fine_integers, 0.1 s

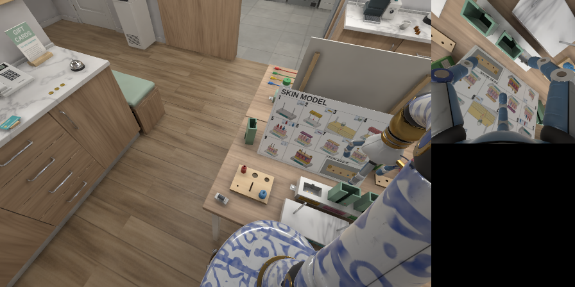R 446 -114 203, 2 -5 -100, -18 98 -5, 96, tips 0 -56 146, 48 28 146, -48 27 147. Base. Camera 6 181 732, 53 24 -81, 41 -91 0
44647,-11432,20300,-2882,31138,-738,9572,0,-5639,14640,4847,2797,14645,-4792,2747,14669,0,0,0

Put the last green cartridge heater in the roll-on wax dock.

46496,-6158,21339,-4325,30954,-717,9603,0,-5685,14641,4879,2805,14644,-4826,2760,14668,0,5,0
